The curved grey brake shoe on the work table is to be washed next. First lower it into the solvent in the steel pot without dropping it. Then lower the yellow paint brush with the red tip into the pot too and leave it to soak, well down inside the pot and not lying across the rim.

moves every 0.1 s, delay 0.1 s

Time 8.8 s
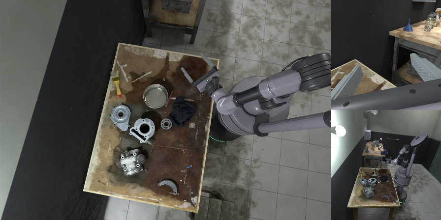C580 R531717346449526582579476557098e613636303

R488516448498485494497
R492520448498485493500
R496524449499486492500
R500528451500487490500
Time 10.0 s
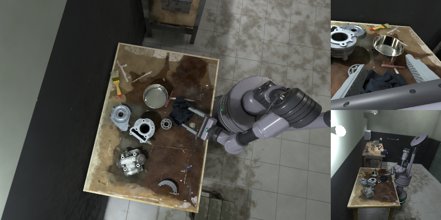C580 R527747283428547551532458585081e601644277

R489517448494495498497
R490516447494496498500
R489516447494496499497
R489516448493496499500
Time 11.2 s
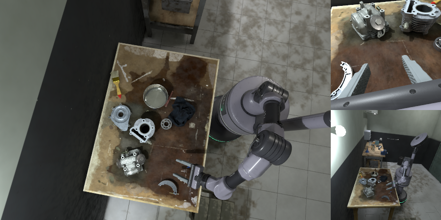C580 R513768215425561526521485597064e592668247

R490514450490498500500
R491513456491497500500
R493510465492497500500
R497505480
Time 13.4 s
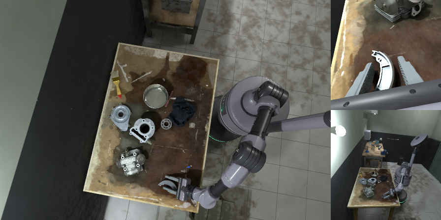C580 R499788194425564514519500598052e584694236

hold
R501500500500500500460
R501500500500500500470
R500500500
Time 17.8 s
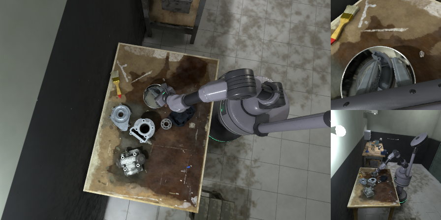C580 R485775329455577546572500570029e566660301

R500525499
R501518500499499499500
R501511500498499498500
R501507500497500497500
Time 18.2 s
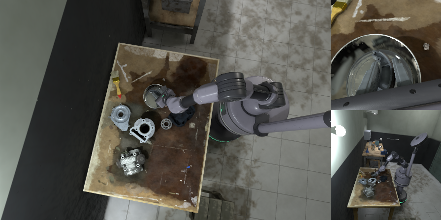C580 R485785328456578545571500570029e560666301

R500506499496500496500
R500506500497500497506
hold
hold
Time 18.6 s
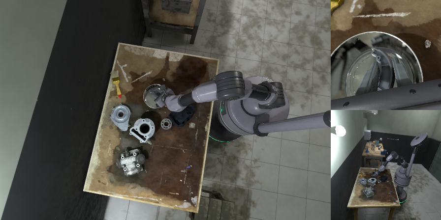C580 R485787328458580542571500570029e559667302

hold
hold
hold
hold
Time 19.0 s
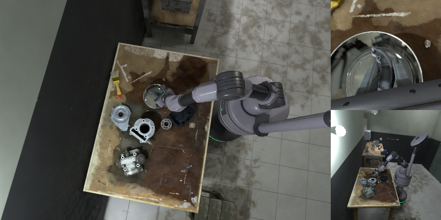C580 R485787328458581542571500570029e559667302

R500500500500500500510
hold
hold
hold
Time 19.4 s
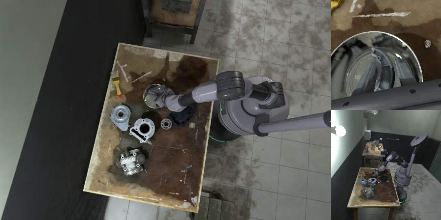C580 R485787328458581542571500570039e559667302

R501494499
R503484498
R505471496
R506460494
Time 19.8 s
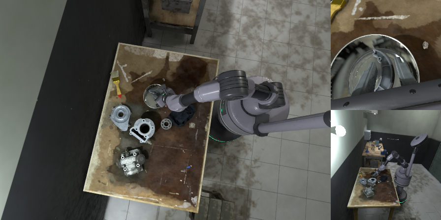C580 R486782328458581542571500570039e561665302

R506456493
R506459494
R505471496
R502487498
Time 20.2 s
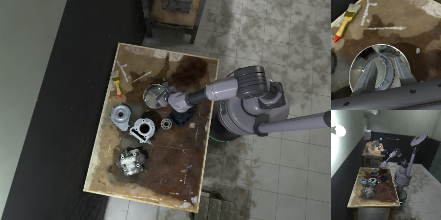C580 R488764325457580542571501571039e572654301

hold
hold
hold
R481501506501498501507
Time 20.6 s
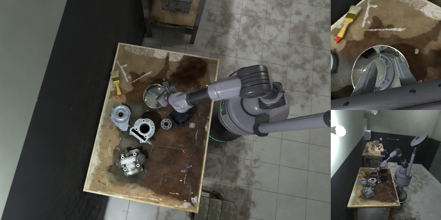C580 R489763325458581542571500570039e574652301

R462501512503496503515
R451502515504495505500
R448501515504495506522
R446502516504494506500
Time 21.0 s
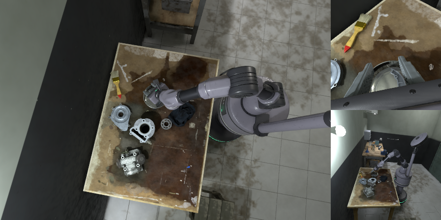C580 R473763330453577543567500574062e567658303

R445502516504494506508
R445501516504494507500
R445500516505494507508
R446502516505494507500
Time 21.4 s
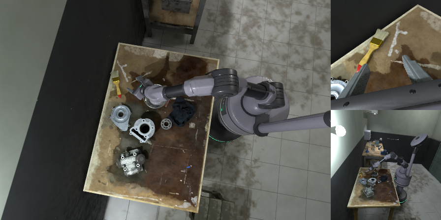C580 R449765337444571543561500579078e556672306

R450506515504494506500
R464515511503495505500
R479522506502497504500
R490515503
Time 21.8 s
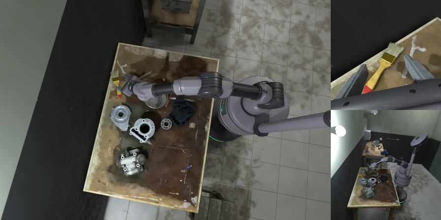C580 R432770342437566542555500583078e547689310

R496505501501499502503
hold
R499500500
hold
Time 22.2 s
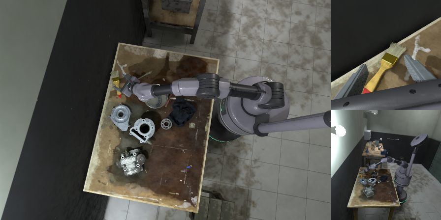C580 R430772342436564542554500584078e545693310

hold
hold
hold
R494512504
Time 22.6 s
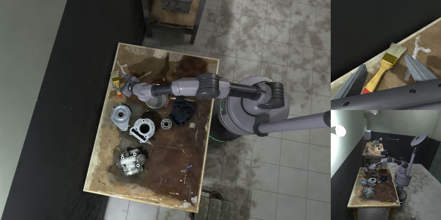C580 R430772343436564542554500584081e545693310

R488523508
R485527509
R486524508
R488520507
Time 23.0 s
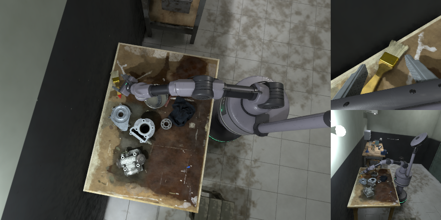C580 R425782346436564542555500584081e542704312

R491517506
R499509504
R507503503499499500500
R514500503499499499500
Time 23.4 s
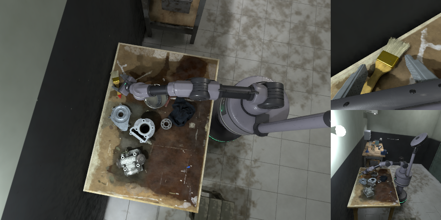C580 R423787348436564542554500584081e541715313

R518500504499500498500
R519501503499500498500
R519501503499500498500
R517501503499501498500
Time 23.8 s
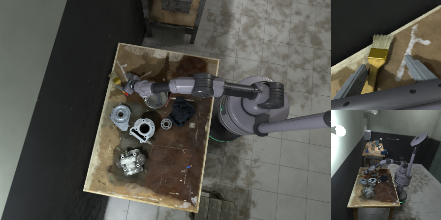C580 R431788349437566540554500584081e542704314

R514500503499501498500
R508500502
hold
hold
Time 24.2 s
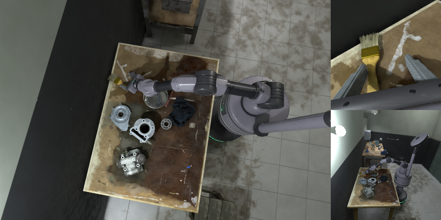C580 R435788350438568540554500584081e544698315

hold
R496500494500500500493
R491500488
R490500486500500500493
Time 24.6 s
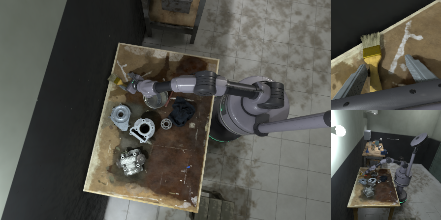C580 R434788348438568540554500584081e544699315

R491500488
R494500492
R498500498500500500493
hold
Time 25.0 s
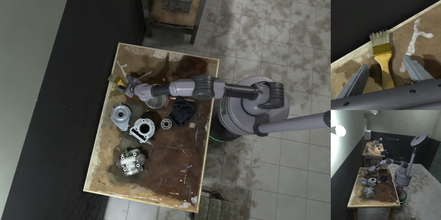C580 R431788344439568540554500584067e543703312

R500500500500500500493
hold
R500500500500500500493
hold
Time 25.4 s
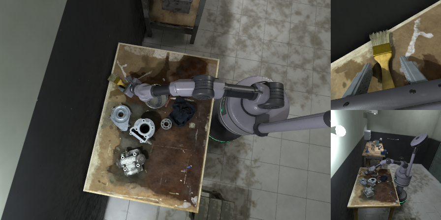C580 R431788344439568540555500584053e543703312

R500500500499500500493
hold
R500499500500499500493
hold
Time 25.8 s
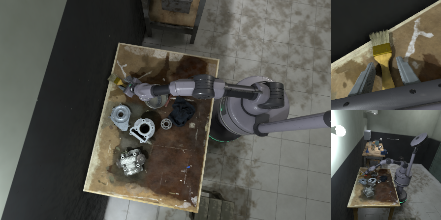C580 R431788344439568539554500584039e543703312

R500500500500500500493
hold
R500501500500500500493
hold
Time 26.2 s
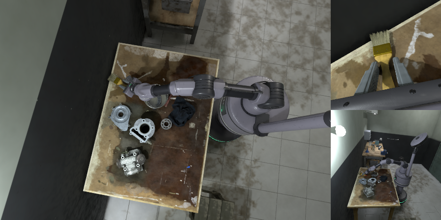C580 R431788344438568539554500584025e543702312

R500500501500500500493
hold
R500500500500500500493
hold
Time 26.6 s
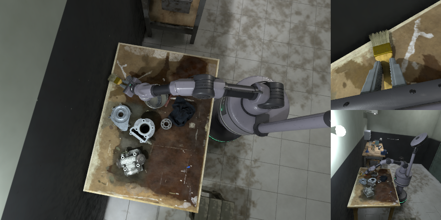C580 R431788344438568539554500584016e543702312

R500500500500500500494
hold
R500500500500500500494
hold
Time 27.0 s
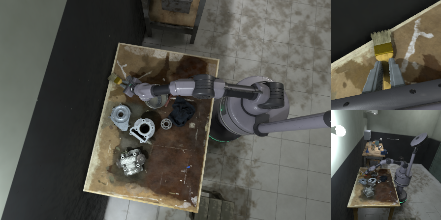C580 R431788344438568539554500584015e543702312

hold
R509487498
R519472496500500499500
R528462494501499498500
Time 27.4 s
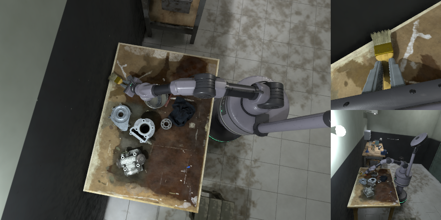C580 R434784344438568539554500584015e543699312

R533461493501496498500
R536463491501492498500
R538469490501487498500
R536479489501484497500
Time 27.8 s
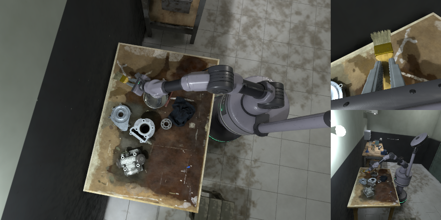C580 R447767340435568535545498589015e553676311

R533488489499483495500
R529494489495483495500
R526497490492484495500
R526497490492484495500
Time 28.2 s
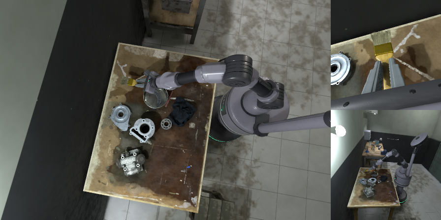C580 R460762335433572516522499598015e565661315

R528495489493483495500
R530494489495483493500
R531495489498483491500
R531496490500483490500
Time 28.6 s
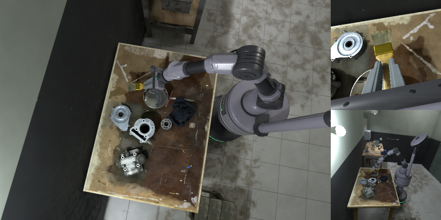C580 R472759331438578494498506600015e573655319

R531495491502484489500
R530495493504485489500
R528495493505485489500
R526495494505486489500
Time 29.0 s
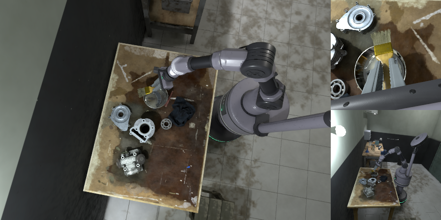C580 R485757327452587485476503597015e579651320

R524495495506488489500
R520496496506490491500
R514497498505492493500
R508498499
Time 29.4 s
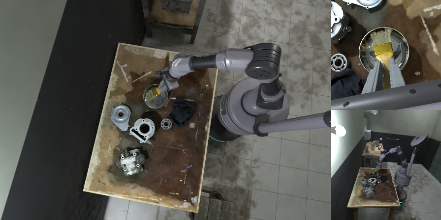C580 R495755325467593486460500592015e582648318

hold
hold
hold
R497512498
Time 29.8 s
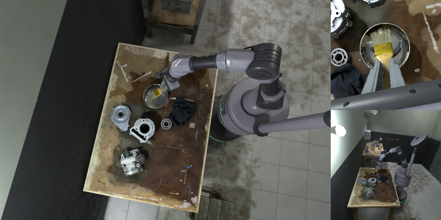C580 R496754325470594486458500591015e582648317

R495525497
R493532497
R494532498500500500500
R494530498
